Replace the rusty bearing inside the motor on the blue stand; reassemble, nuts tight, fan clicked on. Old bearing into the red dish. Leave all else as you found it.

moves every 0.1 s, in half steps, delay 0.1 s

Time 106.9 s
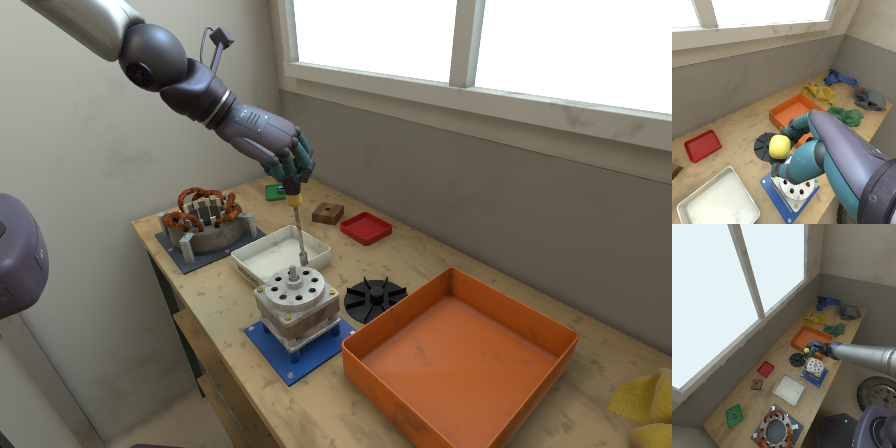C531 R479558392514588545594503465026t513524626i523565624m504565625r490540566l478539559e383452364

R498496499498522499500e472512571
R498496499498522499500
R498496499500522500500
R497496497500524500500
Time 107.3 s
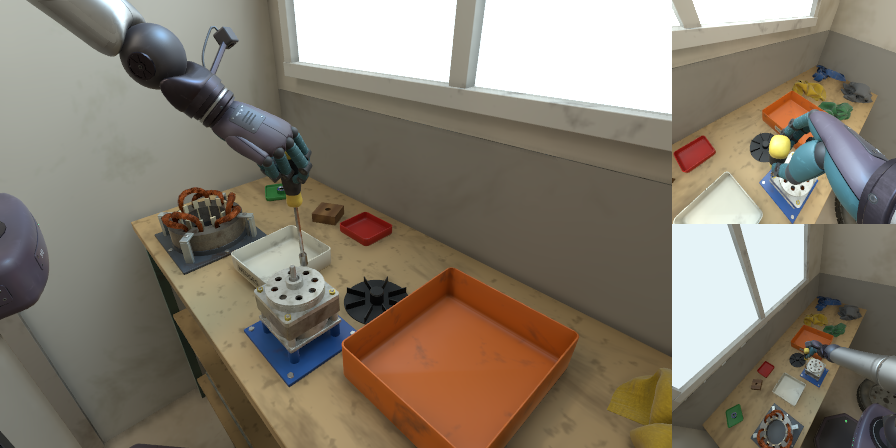C531 R479558392518589542589503454026t513524626i523565624m504565625r490540566l478539559e379453375

R497498497501524498500
R496498498500530500500
R496498500500550500500e448562634
R495498502500572500500e433596672
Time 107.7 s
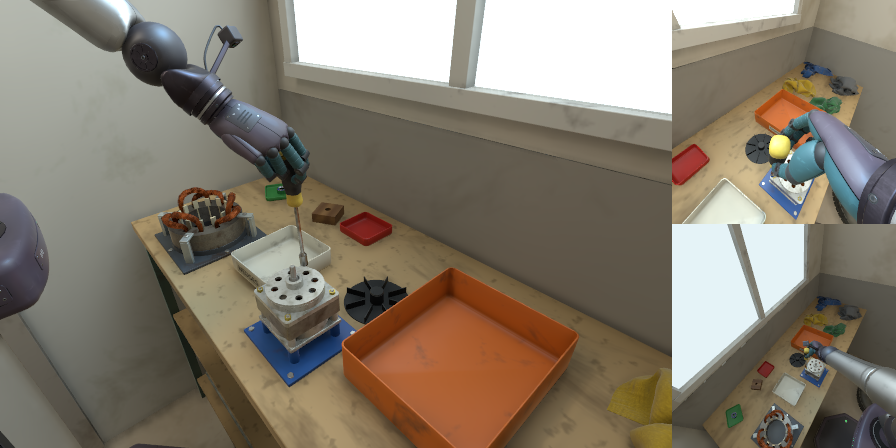C531 R479558392524589540582503443026t513524626i523565624m504565625r490540566l478539559e375456386

R493496506499594497500e429628685
R493492506499616497500e445656684
R493492506497632497500e477674667
R496494505499640497500
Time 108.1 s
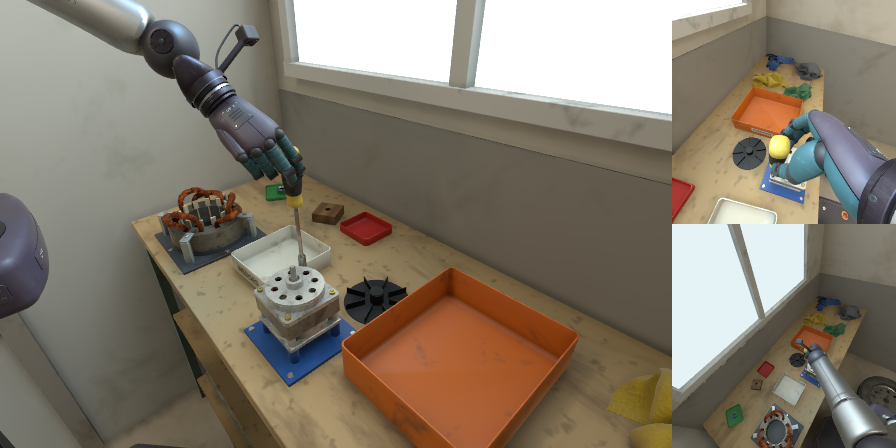C531 R479558392537589527553504415026t513524626i523565624m504565625r490540566l478539559e365472411

R496498505499634497500
R497500503498616499500
R497502501500588500500
R498502499499556502500
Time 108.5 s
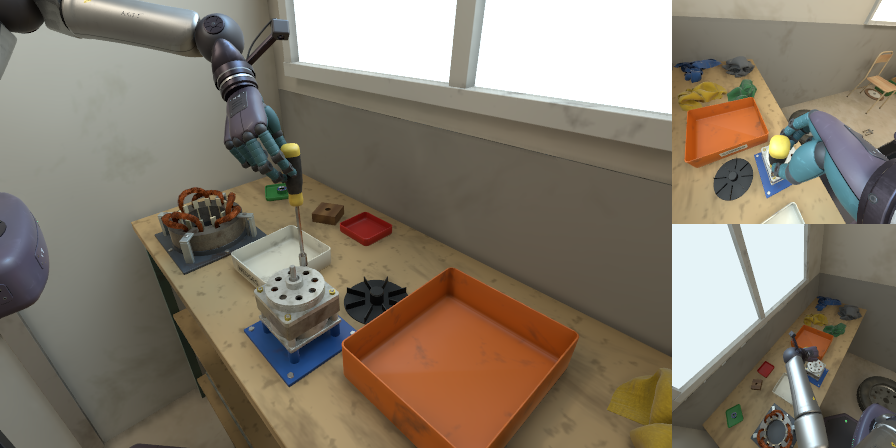C531 R479557392547588500494503400026t513524626i523565624m504565625r490540566l478539559e369495430

hold
hold
hold
hold
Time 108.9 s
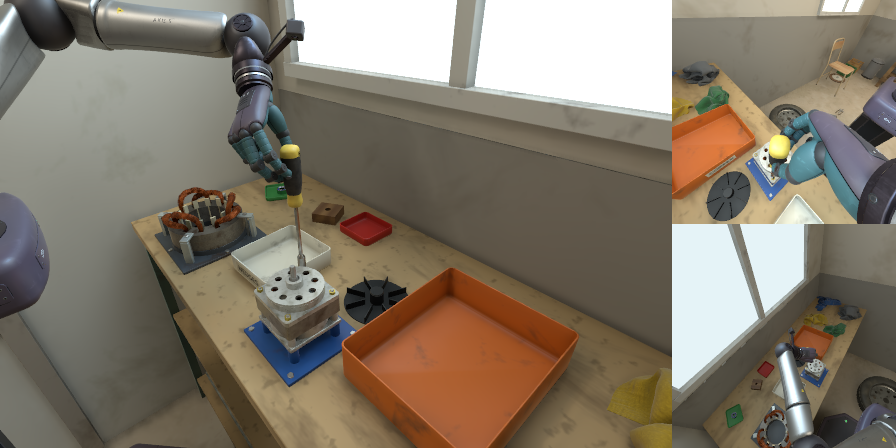C531 R478558392544588485463502407026t513524626i523565624m504565625r490540566l478539559e376501432

hold
hold
hold
R501500494
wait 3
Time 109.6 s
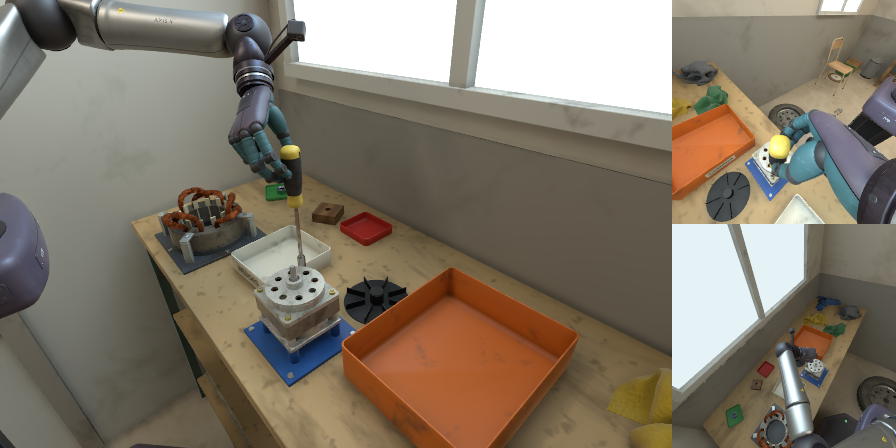C531 R478558392544589485463502407026t513524626i523565624m504565625r490540566l478539559e376501432

hold
R499496497503500499500
R498496499505500498500
R496496498
hold
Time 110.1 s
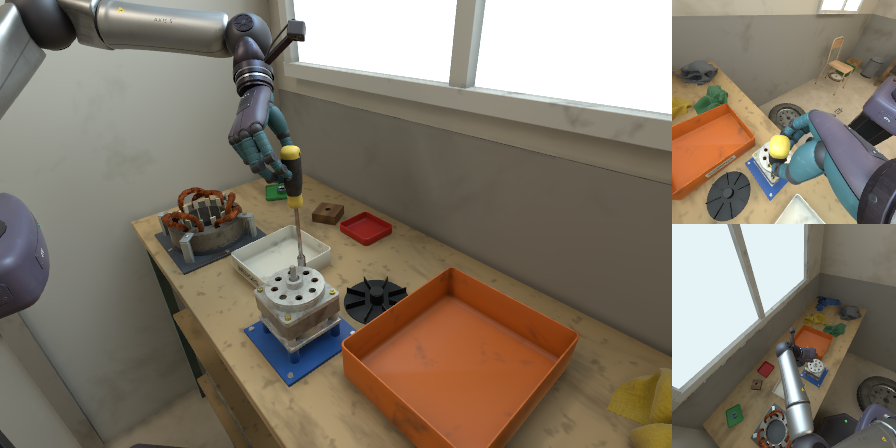C531 R478558392544589486463503407026t513524626i523565624m504565625r490540566l478539559e376500432

R497498497503500499500
R499498497
hold
hold
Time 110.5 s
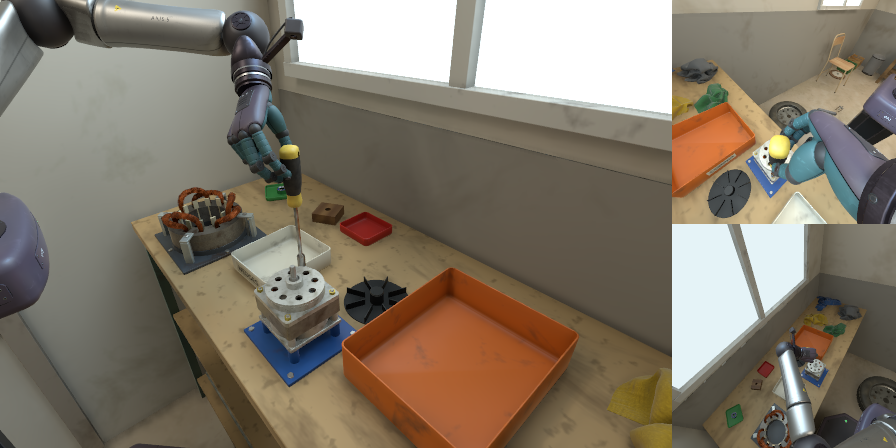C531 R478558392545589487463505407026t513524626i523565624m504565625r490540566l478539559e376500432

hold
R500500500
hold
R500502500
hold
R499502497
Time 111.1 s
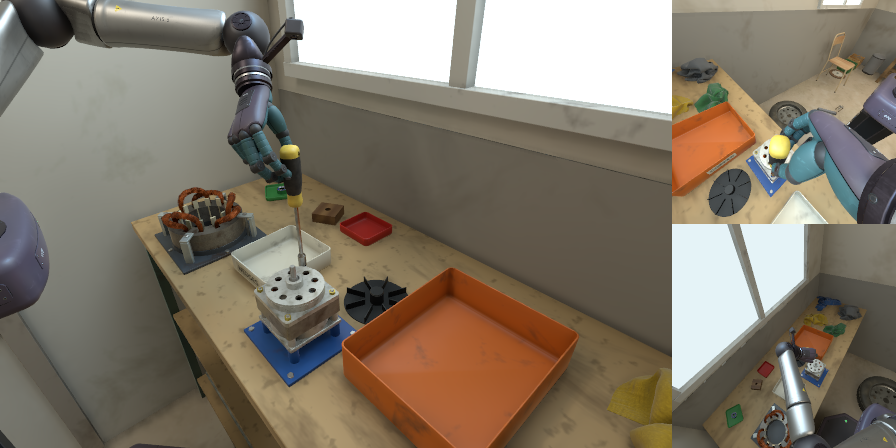C531 R478558393545589487463505407026t513524626i523565624m504565625r490540566l478539559e376500432

R499502497
R499502497
R499502497
R499502497
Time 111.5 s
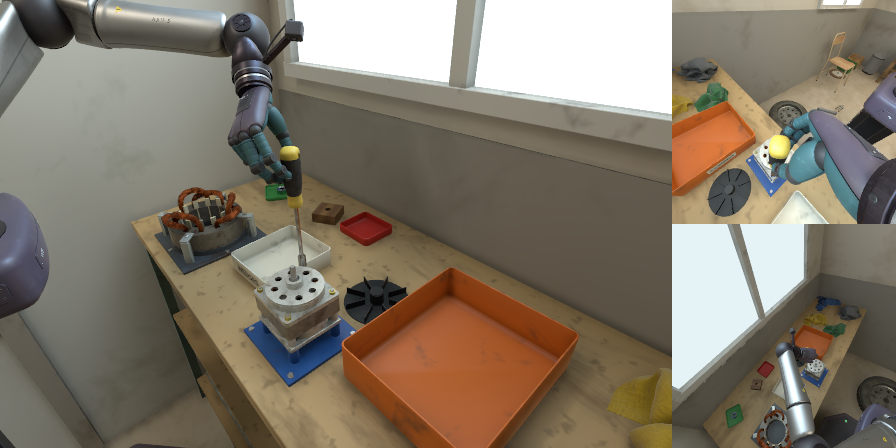C531 R478558393545589487463505407026t513524626i523565624m504565625r490540566l478539559e376500432

R499502497
R499504497
hold
R500504496
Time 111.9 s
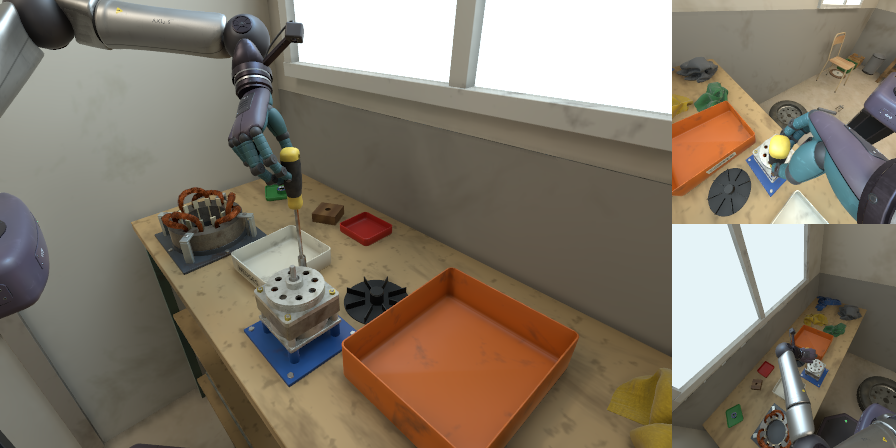C531 R478559393545589487463505407026t513524626i523565624m504565625r490540566l478539559e376500432

hold
R500504496
R499498497
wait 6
R502498496500500504500
R502498496502500510500
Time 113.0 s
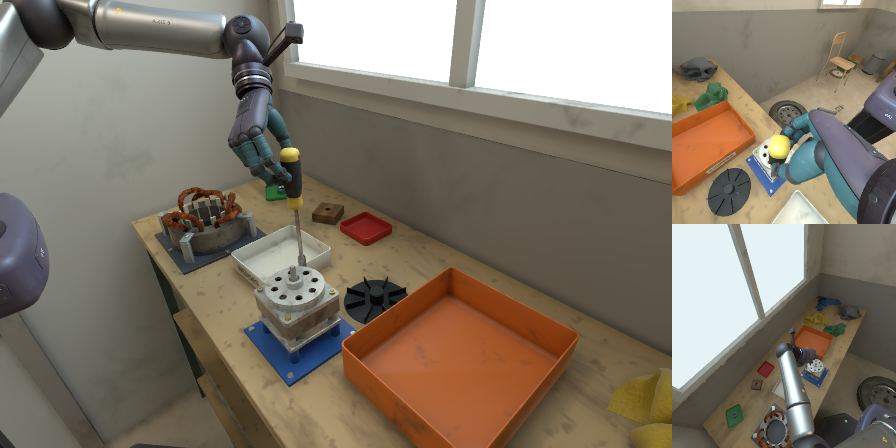C531 R478559393545589487463505407026t513524626i523565624m504565625r490540566l478539559e376500432

R504498495503502521500
R504498495506502529500
R507498494507504538500
R508498497509504544500
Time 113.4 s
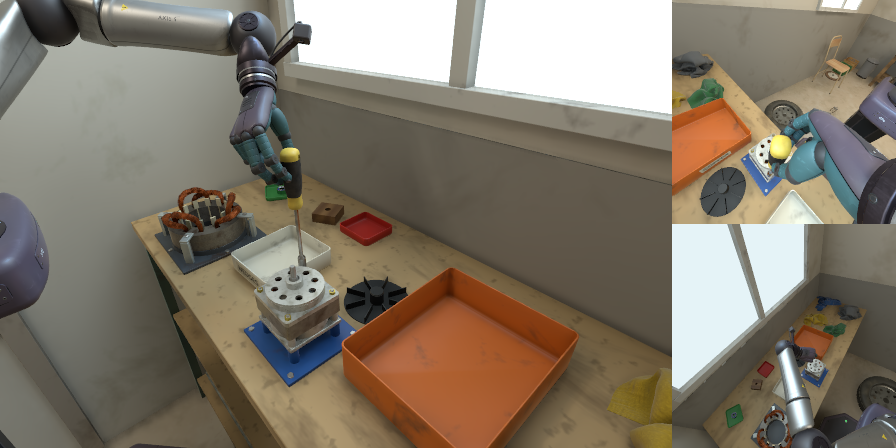C531 R478559393537592488462503408026t513524626i523565624m504565625r490540566l478539559e380499431

R508498497508504545500
R508498497508504545500
R507500494508504541500
R506502496506504536500
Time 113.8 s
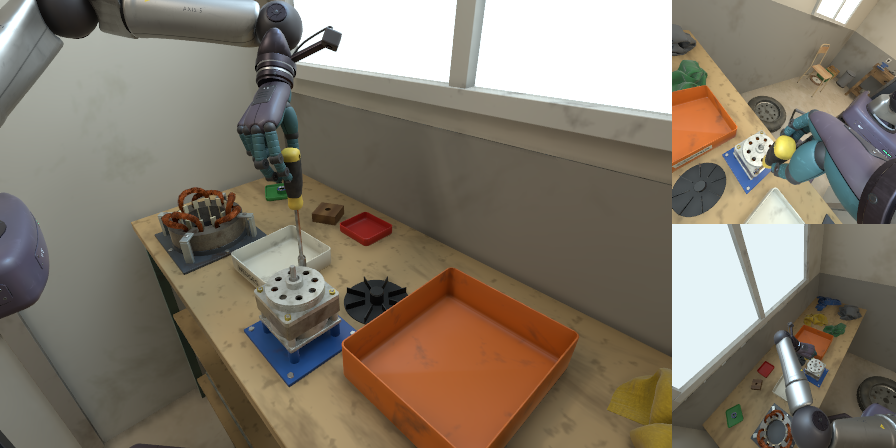C531 R479559393516598491460498408026t513524626i523565624m504565625r490540566l478539559e392496427

R502502495504502524500
hold
R499502497501500507500
hold
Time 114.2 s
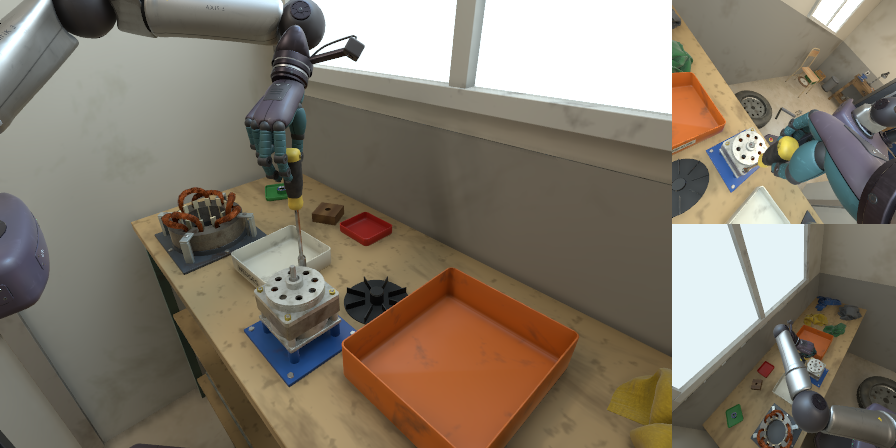C531 R479559392501600493459494409026t513524626i523565624m504565625r490540566l478539559e400496424

hold
hold
hold
R500502496500496500500
R500502496500490500500
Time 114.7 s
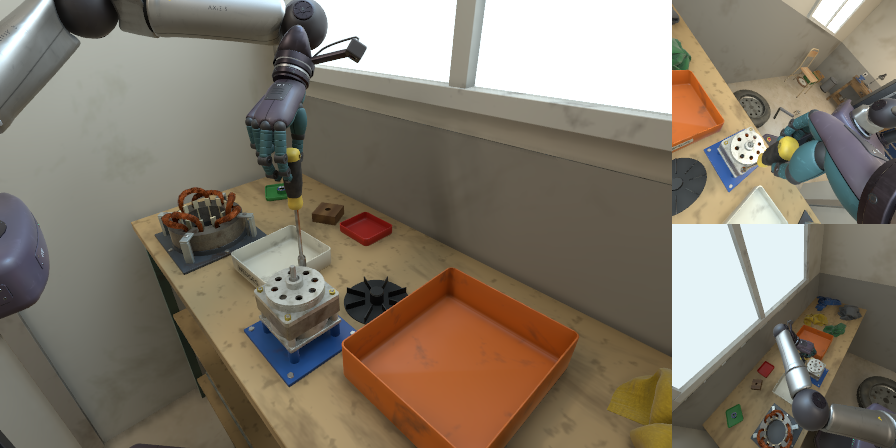C531 R479559393499600494459494409026t513524626i523565624m504565625r490540566l478539559e400497423

R498500495500480500500
R497500497500470500500
R497500497500462500500
R497500497500454500500
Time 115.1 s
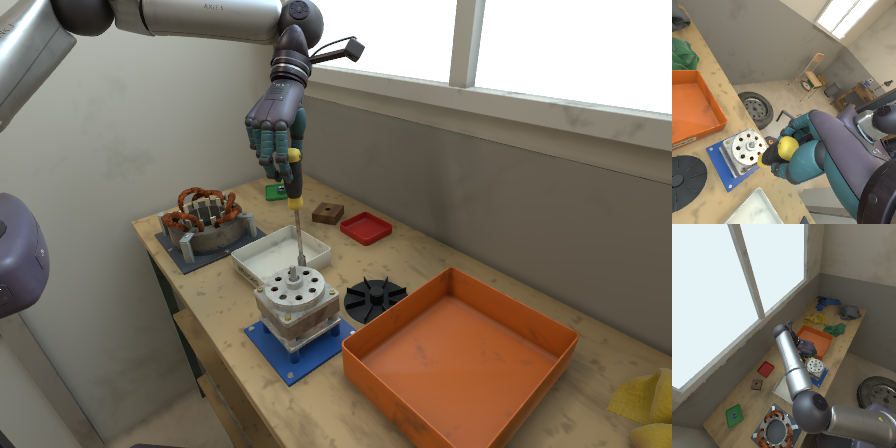C531 R479559392500600494466494406026t513524626i523565624m504565625r490540566l478539559e398495424

R497500497500450500500
R498500495500448500500
R498500495500446500500
R500500496500446500500
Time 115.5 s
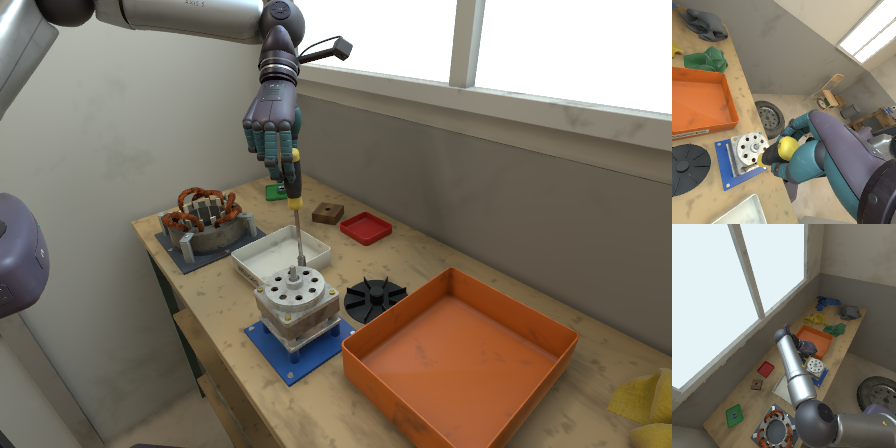C531 R479559392501600494487494401026t513524626i523565624m504565625r490540566l478539559e391491424

R500500496500446500500
R500500496500446500500
R500498496500446500500
R498500495500446500500
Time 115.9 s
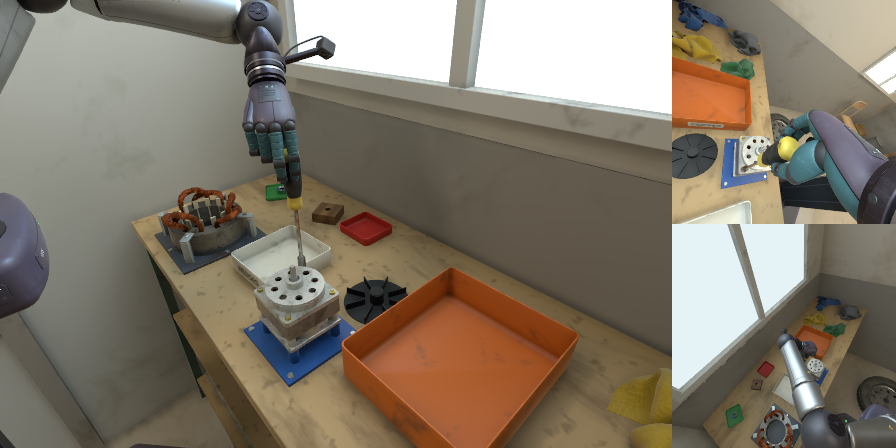C531 R479559392503600495518495402026t513524626i523565624m504565625r490540566l478539559e384486422

R498500495500448500500
R498500495500448500500
R500500496498446499500
R500498496498448499500
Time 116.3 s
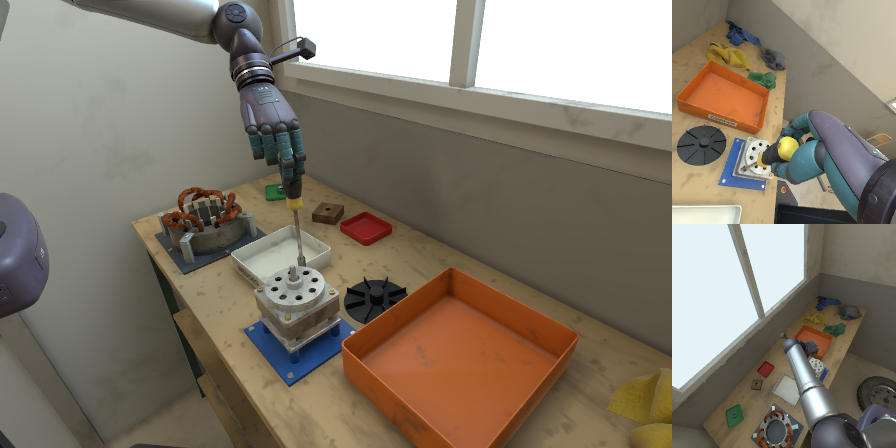C531 R479559392504600496545495411026t513524626i523565624m504565625r490540566l478539559e378480419

R500498496500458500500
R500498496500470500500
R500500496500488500500
R501500498500500500500
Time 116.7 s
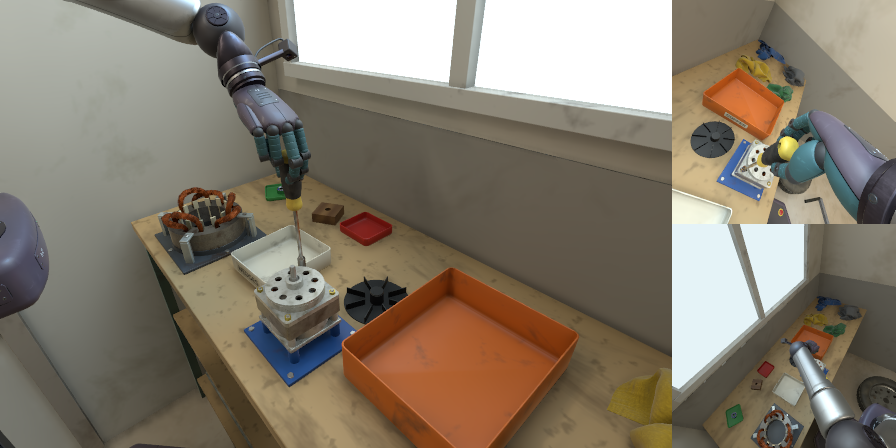C531 R479559392505600497563494423026t514524626i523565624m504565625r490540566l478539559e375474414

R499502497500508500500
R499502497500510500500
R499502497500508500500
hold
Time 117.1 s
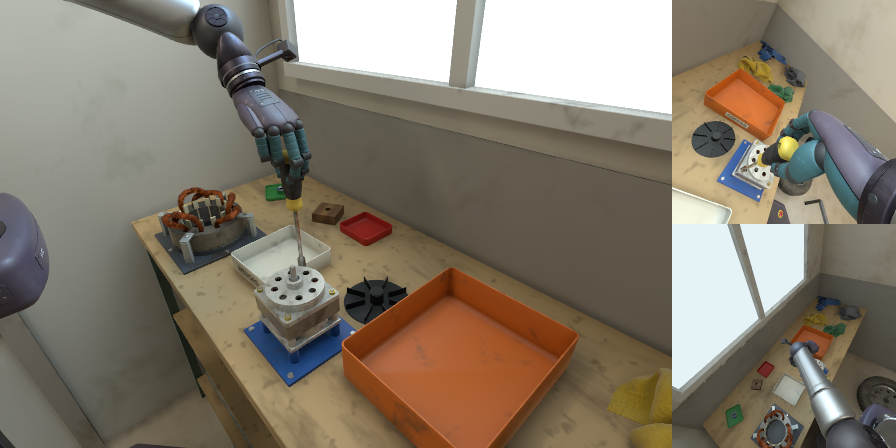C531 R479559392505600497564494423026t513524626i523565624m504565625r490540566l478539559e375475414

hold
R500498496500502500500
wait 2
R500500496500496500500
R500500496500494500500
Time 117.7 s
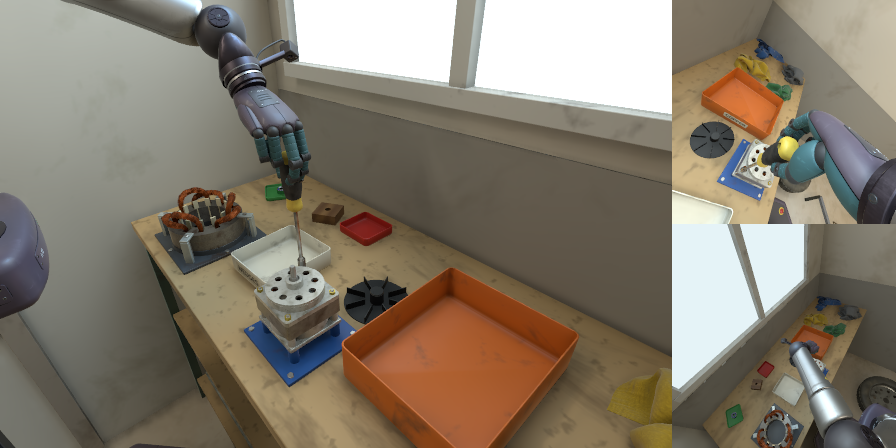C531 R479559392505600497562494422026t513524626i523565624m504565625r490540566l478539559e375475415

R500500496500502500500
R500500496500510500500
R500500496500506500500
R501500494500496500500
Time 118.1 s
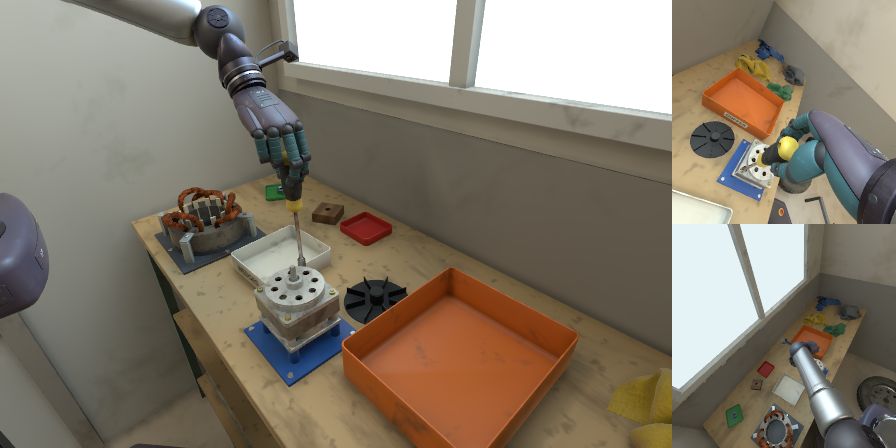C531 R479560391505600497562494422026t513524626i523565624m504565625r490540566l478539559e375476415

hold
R500500496500496500500
R499500497500502500500
hold
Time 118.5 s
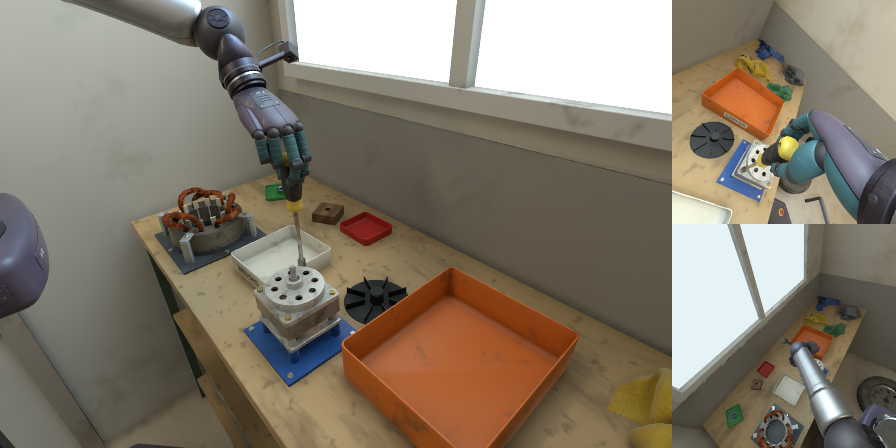C531 R479560391505600497563494422026t513524626i523565624m504565625r490540566l478539559e375475414

hold
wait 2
Rt501507499i499494498
Rt500501500i500499500
Rt500498500i500502500m500502500
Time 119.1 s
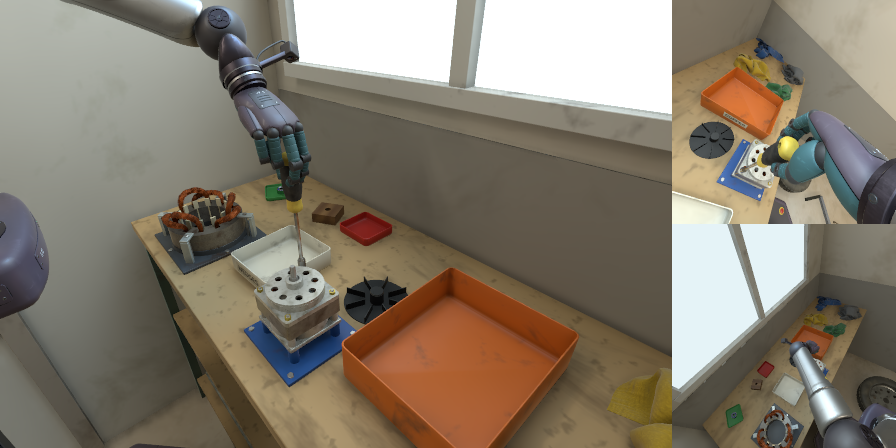C531 R479560391505600497562494421027t513523626i523565624m504565625r490540566l478539559e375476415

Rt500496500i500504500m500505500
Rt501489499i500511500m500511500
Rt501492499i501512501m501509501
Rt501497499i501506501
Rt501502499m502502500
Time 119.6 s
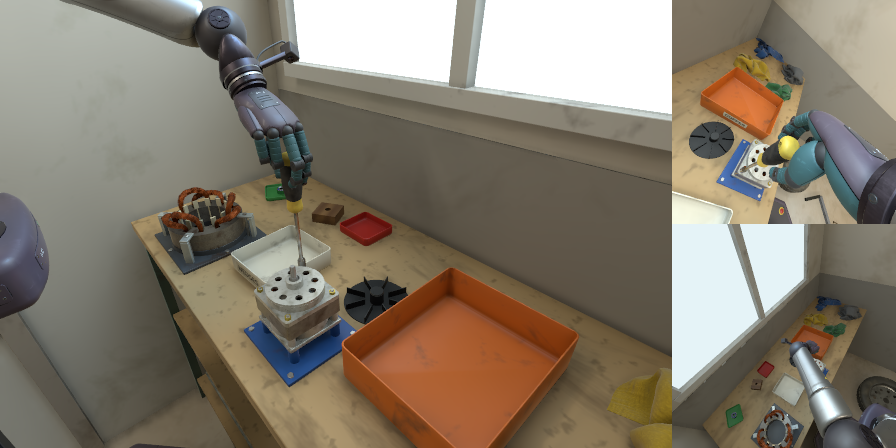C531 R479560391505600497562494421045t514515625i523575625m504574625r490540566l478539559e375476415

R501498498502500501500
R501496498503500503500t501502500
R503494499506500507500
R502492501507500510500
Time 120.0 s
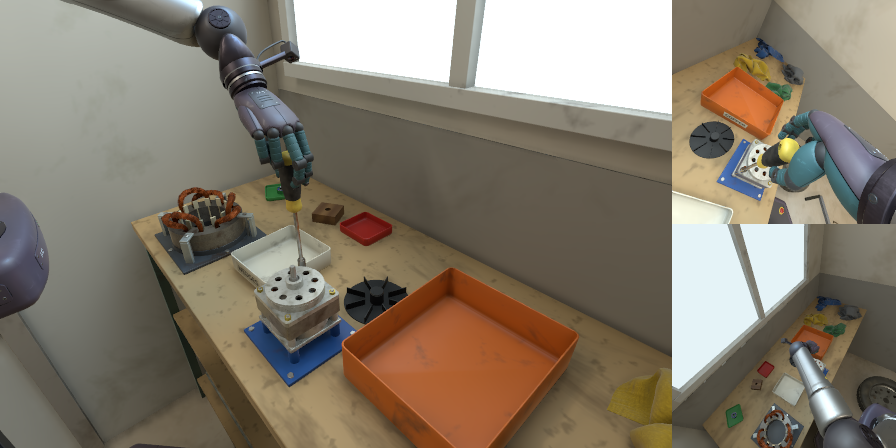C531 R479560391504600497562495421045t515517624i524576626m506576625r490540566l478539559e376475415

R504494502
hold
R501498498
hold
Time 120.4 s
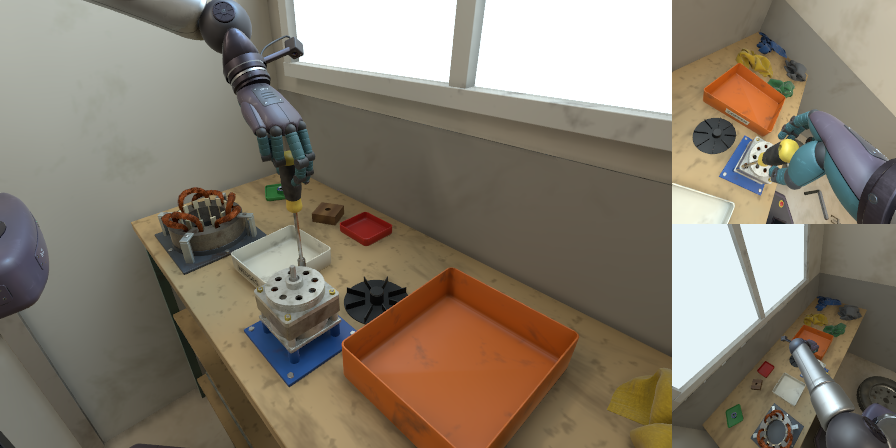C531 R479559392500600499562499421044t515517625i524576626m506576625r490540566l478539559e378474413

hold
Re506488487
Re513472466
Re522458446
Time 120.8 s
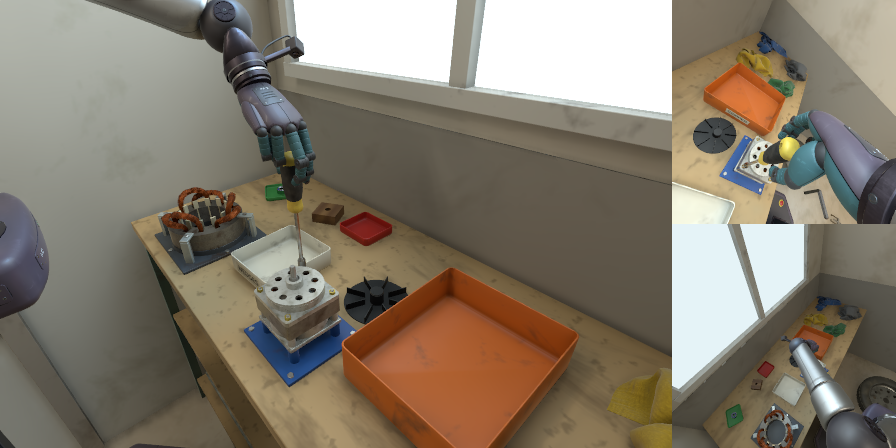C531 R479559392500600500562500421044t515517625i524576626m506576625r490540566l478539559e378474412

Re528452434
Re530452428
Re534456425
Re536460426
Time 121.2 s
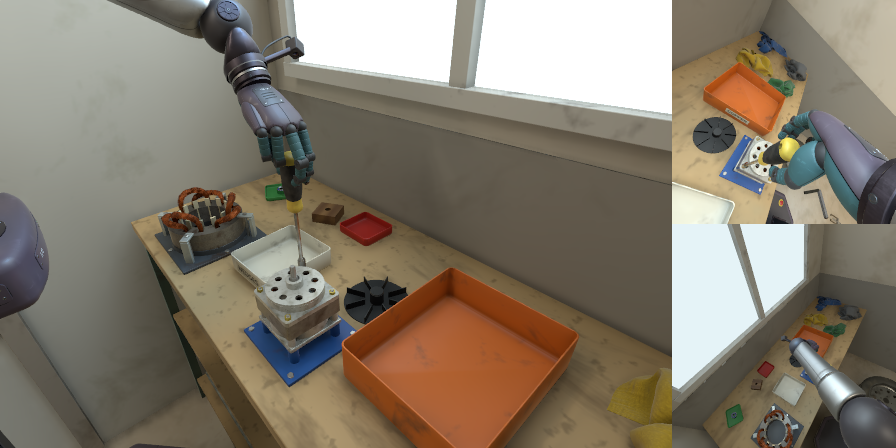C531 R479559392500600500562500421044t515517625i524576626m506576625r490540566l478539559e381467404

Re535466428
Re536470431
Re535476432
Re535480432
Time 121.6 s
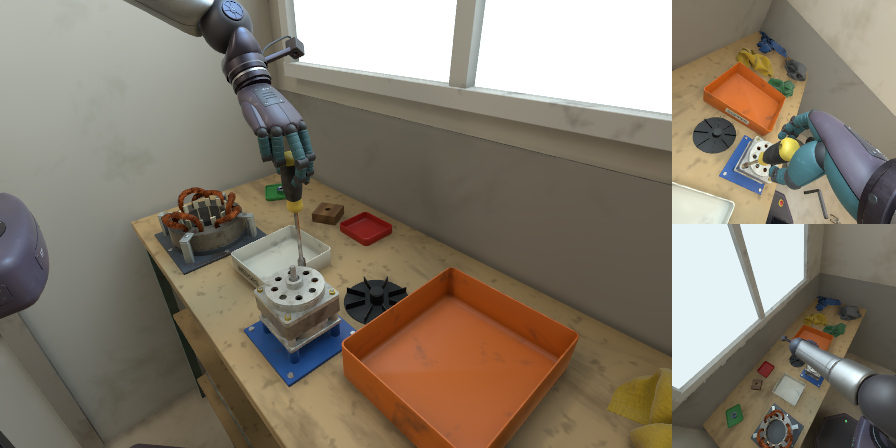C531 R479559392500600500562500421044t515517625i524576626m506576625r490540566l478539559e387461393

Re532484440
hold
hold
hold
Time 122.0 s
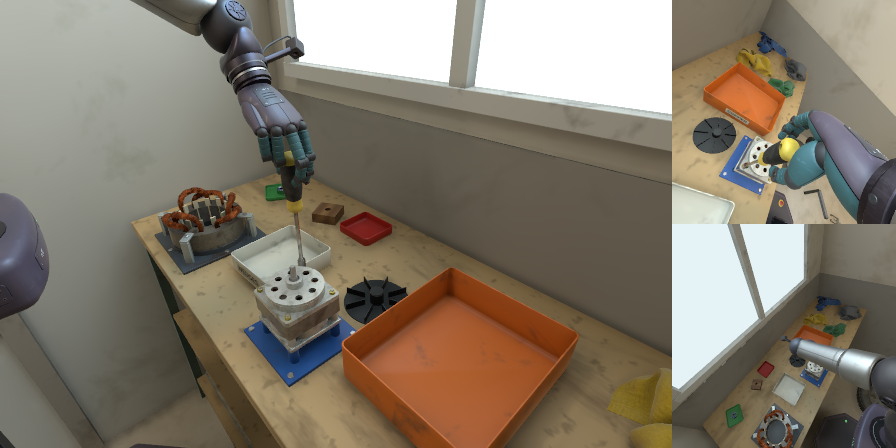C531 R479559392500600500562500421044t515517625i524576626m506576625r490540566l478539559e391459384

hold
hold
hold
Rt500505500i500495500m500495500
hold
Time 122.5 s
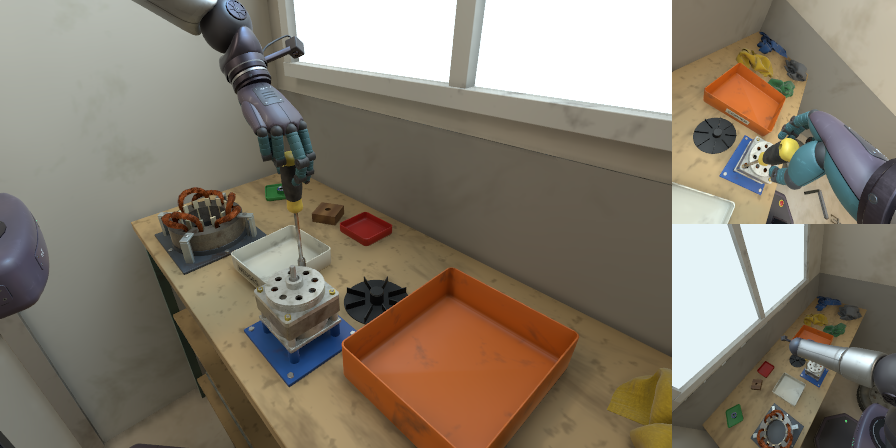C531 R479559392500600500562500421044t515517625i524576626m506576625r490540566l478539559e392458383

Rt500505500i500494500
Rt500505500i500494500m500495500
Rt500504500i500494500
Rt500505500i500494500m500495500
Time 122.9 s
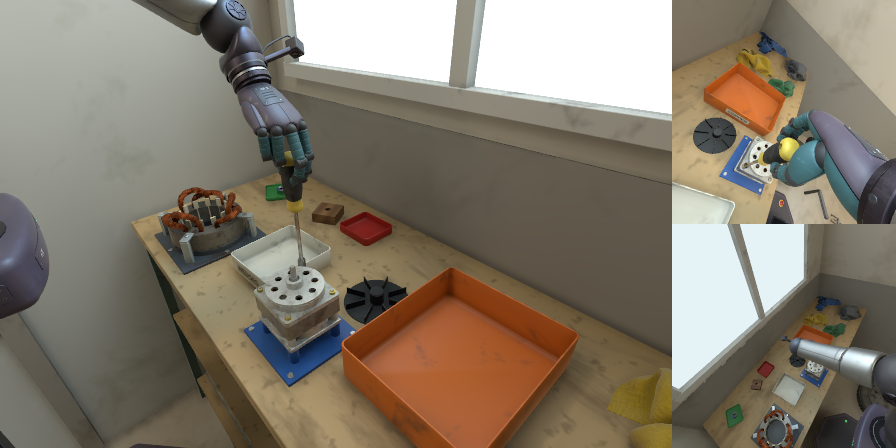C531 R479559392500600500562500421031t515523625i524568626m506569625r490540566l478539559e392458383

Rt500500499i500499500m500495500
Rm500498500
Rt501512497i499494498m500497498l501500499
Rt502523494i499488497m500493497r500500497l501500497
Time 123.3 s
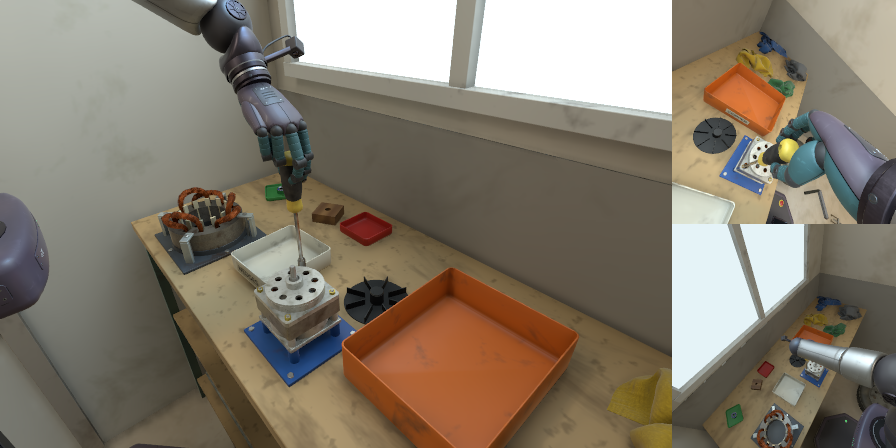C531 R479559392500600500562500421029t515522624i524567626m506566625r490540566l478539559e392458383

Rt502523494
Ri498488497m500492497
Rr500500497l501501497
Rt502521494i498487496m499491496
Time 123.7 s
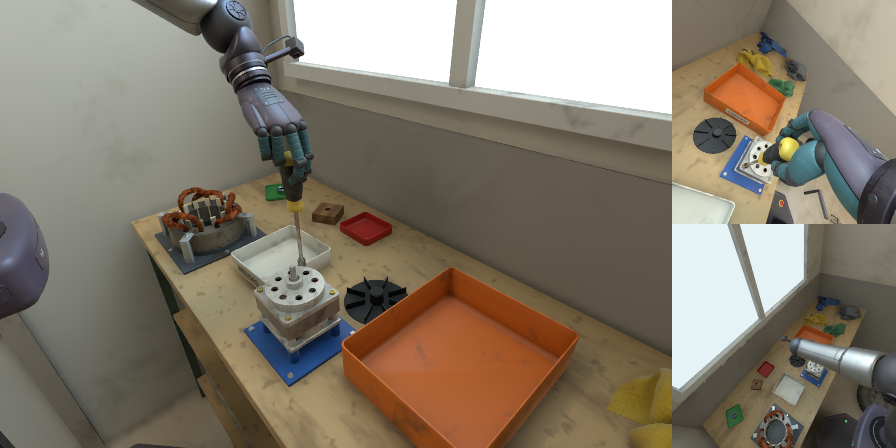C531 R479559392500600500562500421026t515526624i524566626m506566625r490540563l479539557e392458383

Rt502522494r500500497
Rr500501497l500500498
R499498497500488500500t502523493i498487496m500491497l500500498
R499498497500466500500t503524493i498486496r500501497l500500498
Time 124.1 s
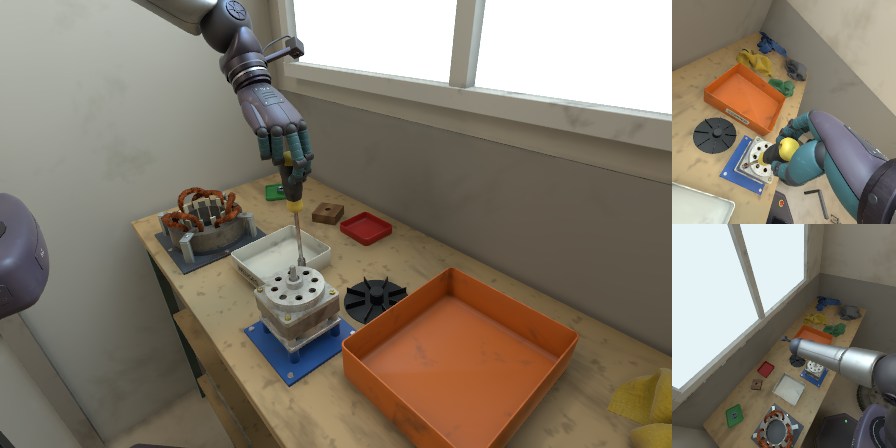C531 R479559392500600500562500421026t515526624i524566626m506566625r490540559l479540553e392458383

R499498497500434500500m500490497r500501498l500501498
R497498497502400501500t503525492m500490496
R497500497502382501500i497485495m500489496r500501499l500501499
R497500497500382500500t503528490i497484494m500488495r500501499
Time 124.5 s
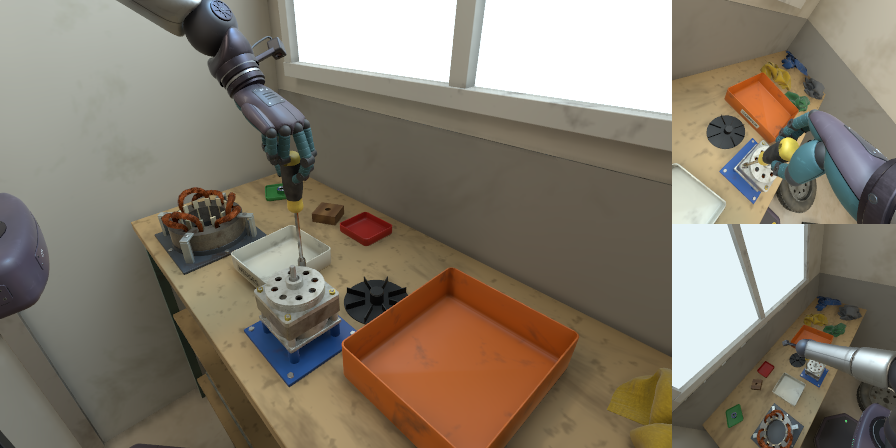C531 R480559392500600500584500446025t515526624i525566626m506566625r490541557l478541551e389456378

R498500499500394500500r500502499l500501500
R498500499501404498500i498484495
R499500497501414498500
R500498496501420498500
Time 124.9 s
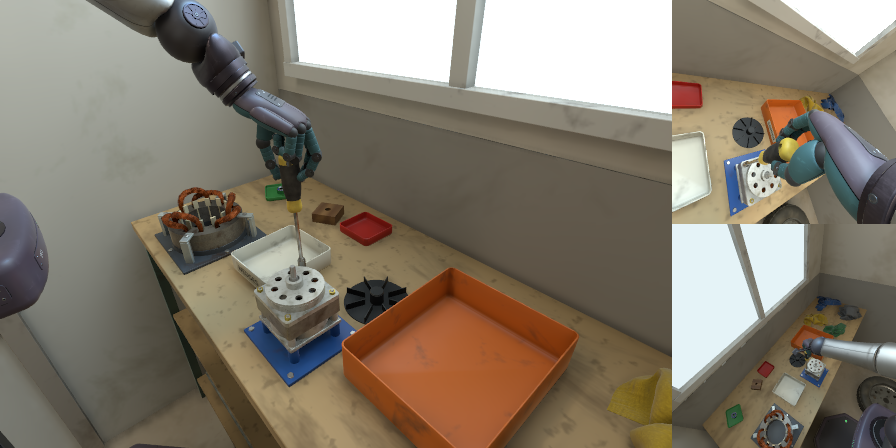C531 R479559392499600500600501500025t515526624i524566625m507566625r490543556l478542551e387453367

R500500496501426498500
R500500496501430498500e533504418
R499500497502428501500e536510415
R500500500502422501500
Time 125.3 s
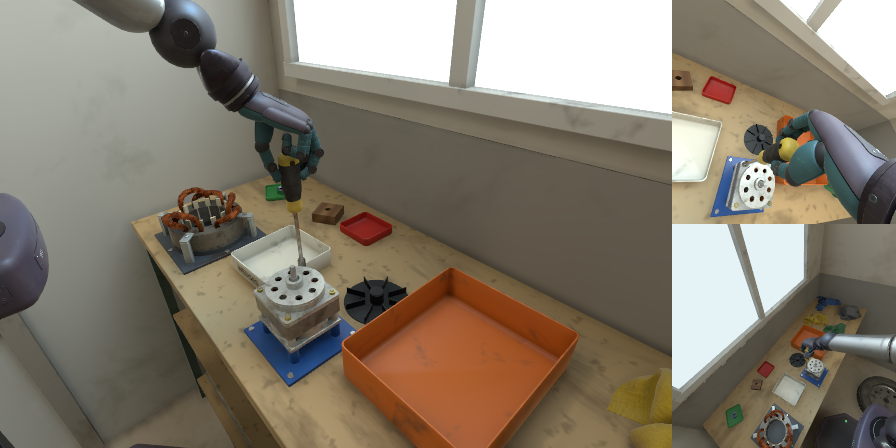C531 R479559392500600499594501533025t515526624i525566626m507566625r490543556l478542551e390452355

R500500500502414501500
R500498500504406502500
R498498499504388502500
R498498499504370502500
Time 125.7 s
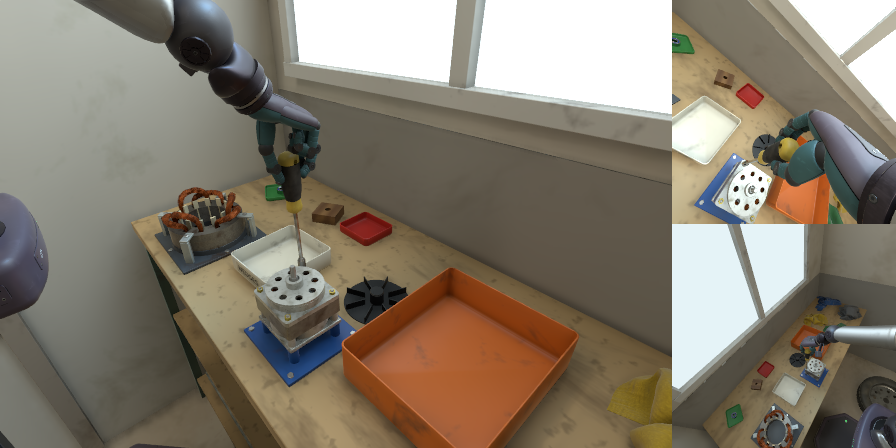C531 R479559392500600498568501573025t516526624i525566626m507566625r490543556l478542551e397455341

R498498499504356502500
R499498497504350502500
R500498496504346502500
R500498496502346501500
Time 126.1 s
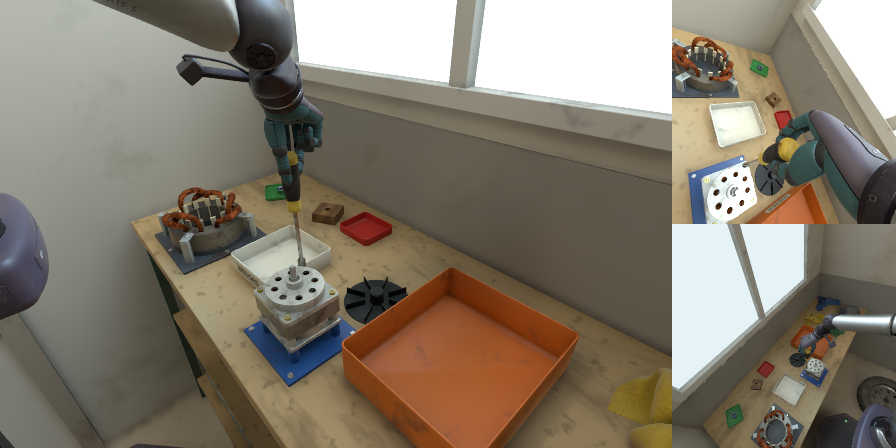C531 R479559392500600499502501600025t516526624i525566626m507566625r490543556l478542551e412467325

R499500497502346501500
R497500497499350502500
R496500498499368502500
R496498498498392504500
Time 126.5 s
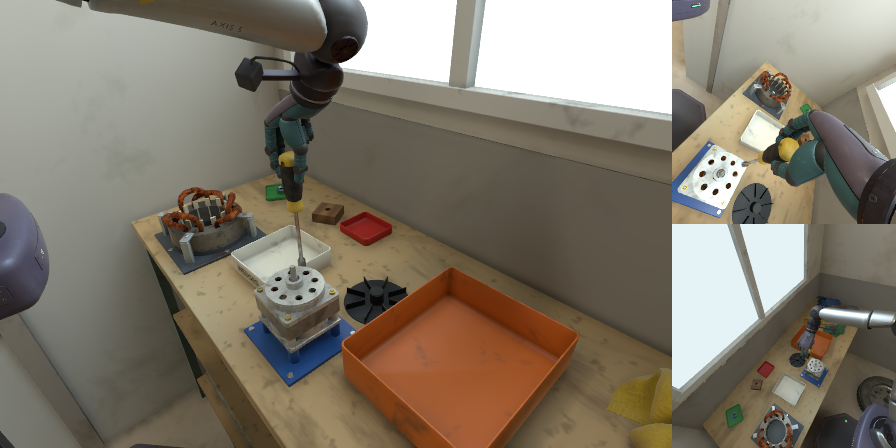C531 R480559392501600501431500572025t516526624i525566626m507566625r490543556l478542551e430482325

R496498498497430503500
hold
hold
R498498499500494500500
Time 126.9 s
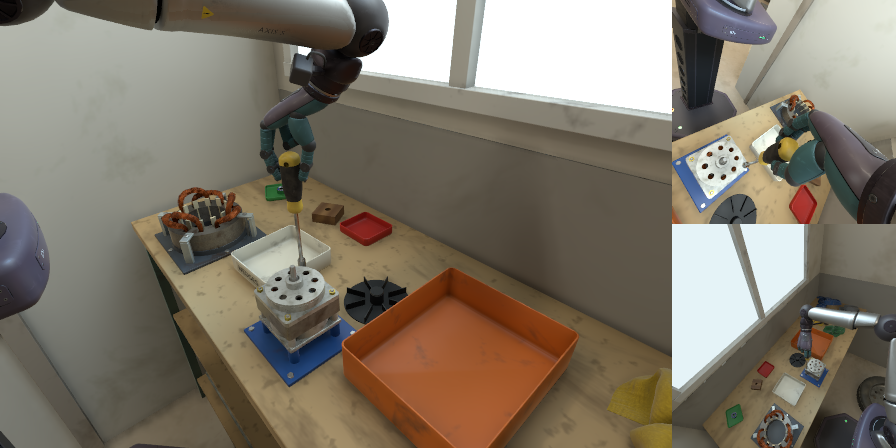C531 R480559392500600500409500541025t516526624i525566626m507566625r490543556l478542551e438489332

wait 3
Rt502520494i498488496m499492497
Rt501506499i499497499m500498499
Rt500499500i500501500m500501500
Rt500497500i500503500m500503500
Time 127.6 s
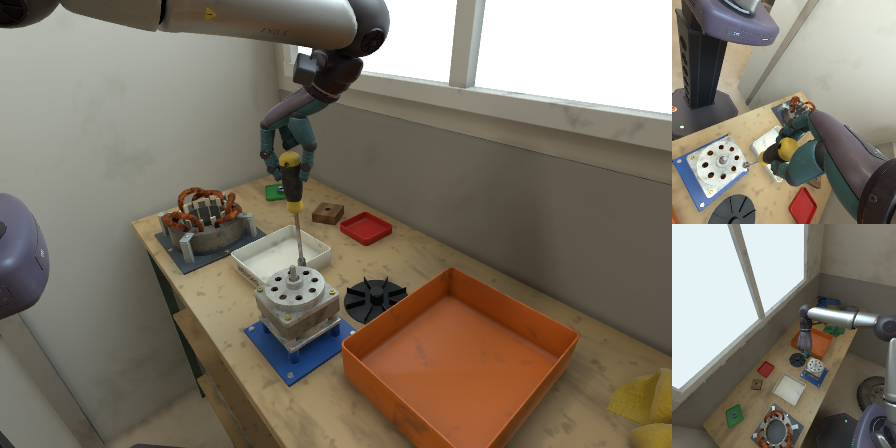C531 R480559392500600500408500540026t516525624i525566626m506566625r490543556l478542551e438489333

Rt500495500i500506500m500505500
Rt500491500i499511500m500511500r500499502l500500503
Rt500494500i499508500m500508500r500498506l501498505
Ri499504500r500498504l501497505
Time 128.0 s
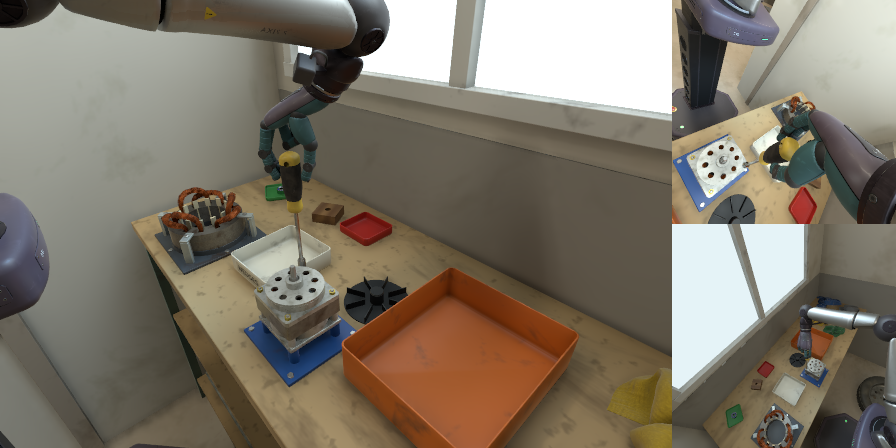C531 R480559392500600500408500540038t516520624i524573626m507572625r490543556l478542552e438489333

Rr500498506l501498504
Rt500501500i500499500r500499505
R496500500498506499500l500500502
R496498500497528497500l500500502
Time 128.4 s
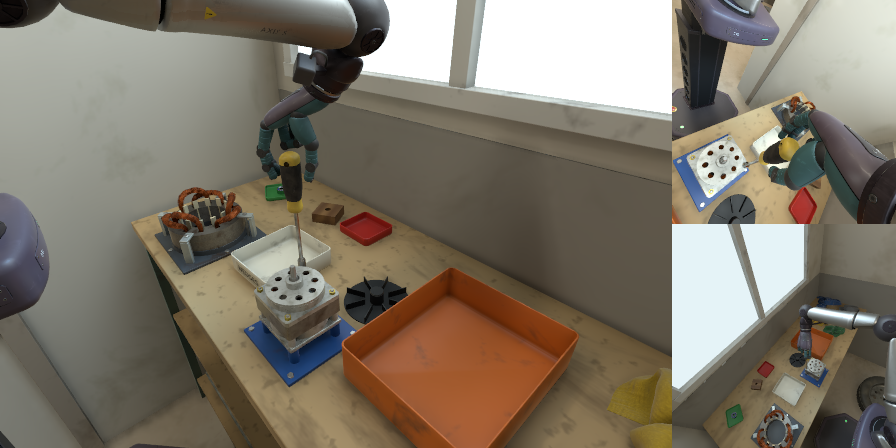C531 R480559392500600500408500540046t515517624i523577626m507577625r490540563l479539557e438489333

R496496500497558492500r500500501
R496494500494596489500
R496492500492626488500
R497496503491646491500
